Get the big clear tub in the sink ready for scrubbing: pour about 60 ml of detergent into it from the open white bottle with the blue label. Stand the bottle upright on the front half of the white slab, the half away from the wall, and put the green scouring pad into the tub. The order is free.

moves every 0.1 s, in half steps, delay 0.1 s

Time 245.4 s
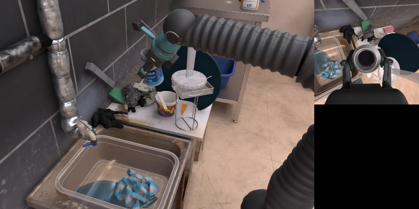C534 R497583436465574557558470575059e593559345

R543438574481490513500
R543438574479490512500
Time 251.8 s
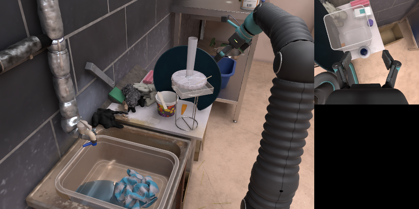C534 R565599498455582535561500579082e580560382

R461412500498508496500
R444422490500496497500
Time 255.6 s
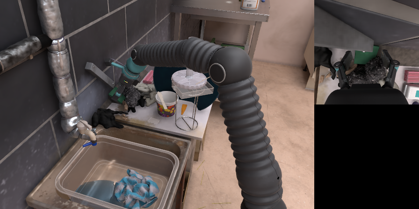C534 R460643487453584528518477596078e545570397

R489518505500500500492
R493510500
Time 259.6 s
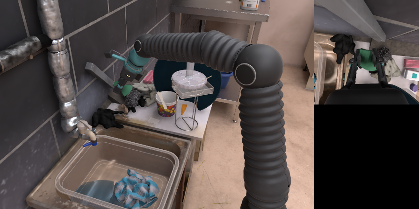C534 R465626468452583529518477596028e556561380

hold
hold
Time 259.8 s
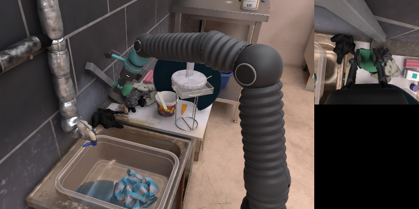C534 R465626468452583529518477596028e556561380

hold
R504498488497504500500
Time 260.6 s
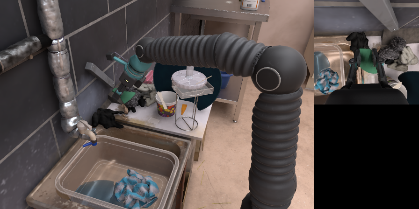C534 R468623448454584529541492591028e565558368

R517502409485522504500
R518518410490516500500
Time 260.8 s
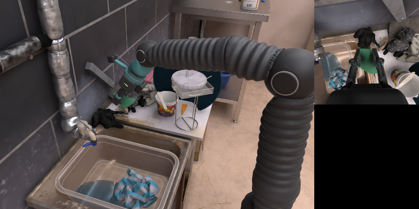C534 R469623438454584528549497587028e570557363

R521530410492510497500
R521540410493504495500
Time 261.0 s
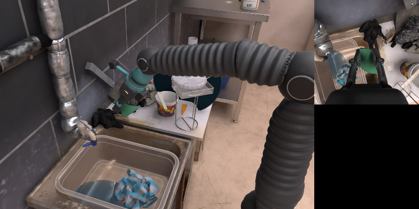C534 R472626428456585528552499585028e575557359

R520544412495502494500
R516552418495502494500
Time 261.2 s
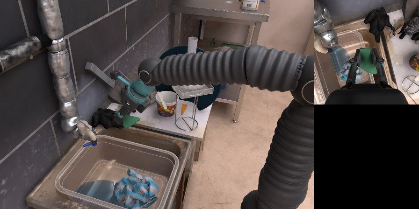C534 R474631419458587527553499585028e579557356

R508560430495504494500
R495574448495502494500
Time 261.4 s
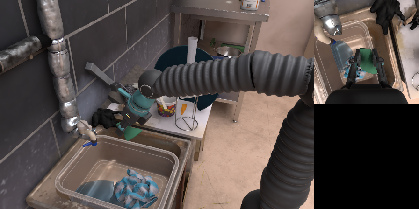C534 R475637411461588527555499584028e581557356

R482586463493502493500
R474588475493502493500
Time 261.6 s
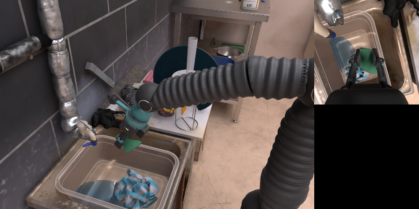C534 R473647407463589525555500583028e576557358

R471582485496502495500
R470574494498500496500
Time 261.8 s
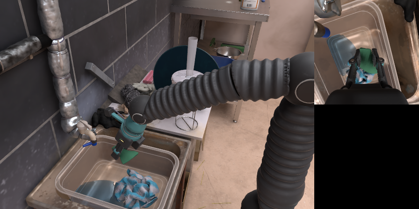C534 R470656405465591524556499583028e569557360

R471564499
R472558505
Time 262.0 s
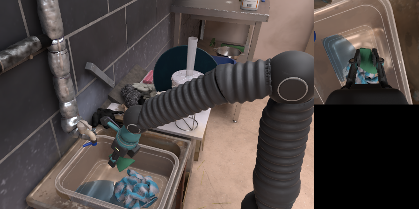C534 R467663405466591524556499583028e563558363

R474554506
R479544505
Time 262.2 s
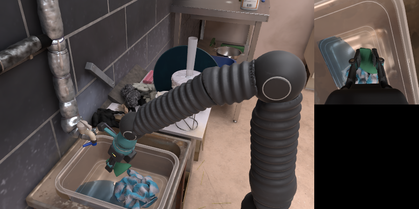C534 R464669406466591523556499583028e557559365

R483532503500500500540
R492516501500500500540
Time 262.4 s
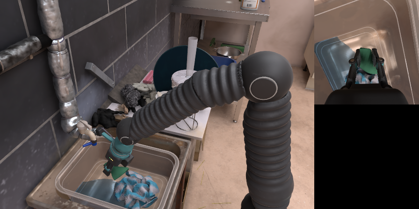C534 R462673406466591523556499583028e553560366

R497506500500500500540
R502500501499500502540
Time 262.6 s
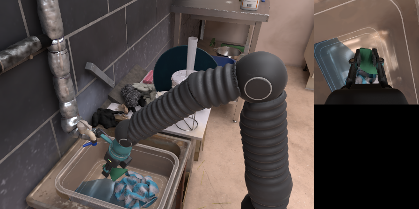C534 R462673406466591523556499583028e552560366

R500500500500500500540
R500500500500500500534
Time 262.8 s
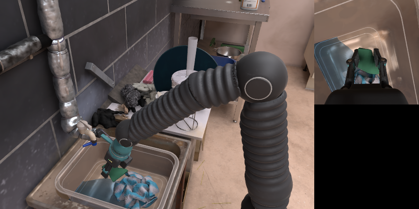C534 R462673406466591523556500583055e552560367

hold
hold
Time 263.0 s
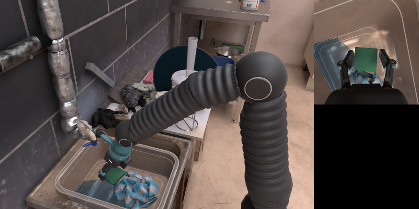C534 R462673406466591523556500583068e552560367

hold
hold
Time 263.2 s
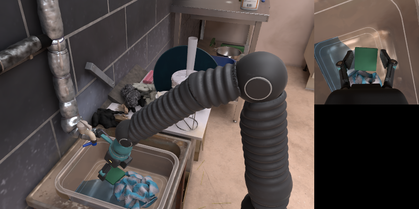C534 R462673406466591523556500583072e552560367

hold
hold
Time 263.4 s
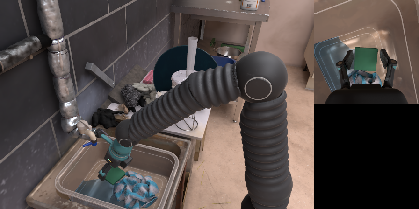C534 R462673406466591523556500583072e552560367

R504486498
R510470492
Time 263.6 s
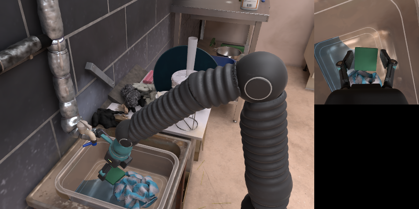C534 R462672406466591523556500583072e553560366

R519446487
R527428482500500500503
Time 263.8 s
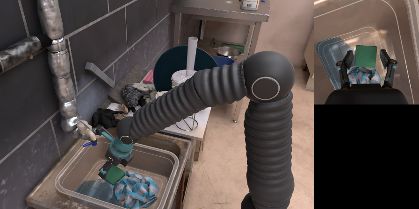C534 R464667404466591523556500583072e558559364

R534416480502500501500
R535412478502500504510
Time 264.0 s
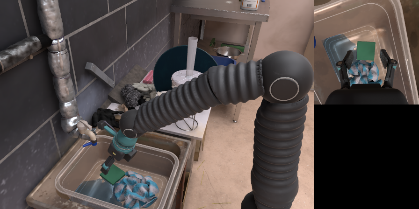C534 R467658402465591524556500583072e567557361

R536410479505500506500
R535410481506500509516
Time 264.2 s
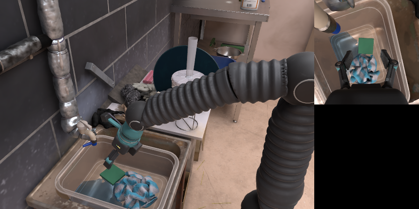C534 R471648400463589525556499583082e577557358

R537412482508500510500
R536416484508500513507
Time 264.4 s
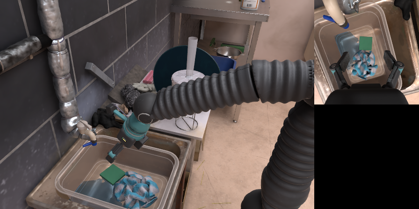C534 R475638398460587528556500583091e586557354

R530430485508500510500
R522448489505500506500
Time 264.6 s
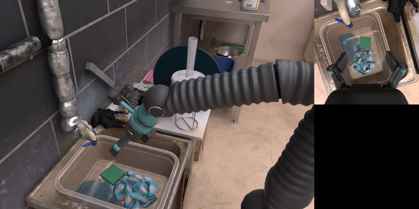C534 R479630396456584530556500583096e595558352

R511472495
hold
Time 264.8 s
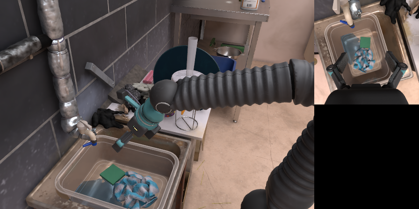C534 R480627395455583531556499583096e598559351

hold
hold
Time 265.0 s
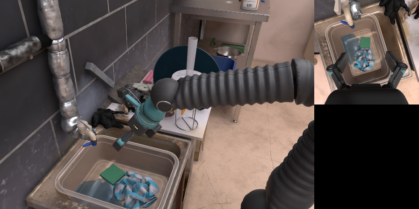C534 R480627396455584531556499583096e598559352

hold
hold
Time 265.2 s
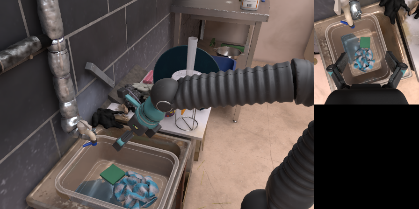C534 R480627396455584531556499583096e598559352

hold
hold
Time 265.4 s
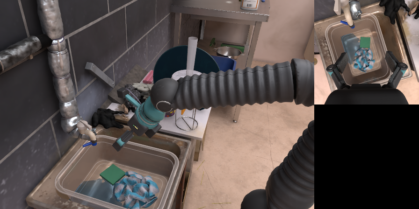C534 R480627396455584531556499583096e598559352

hold
hold
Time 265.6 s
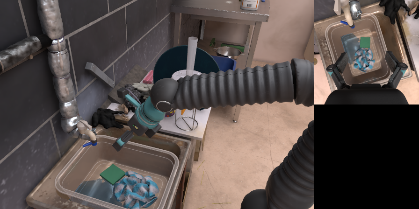C534 R480627396455584531556499583096e598559352

hold
hold
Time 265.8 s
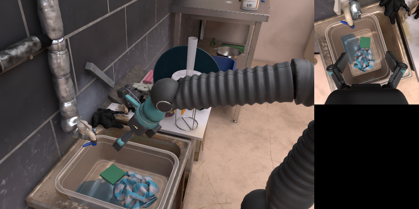C534 R480627396455584531556499583096e598559352

hold
hold
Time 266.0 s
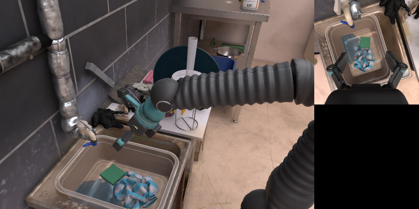C534 R480627396455584531556499583096e598559352

hold
hold
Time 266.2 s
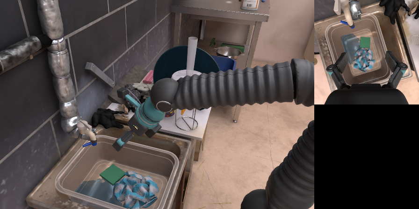C534 R480627396455584531556499583096e598559352

done
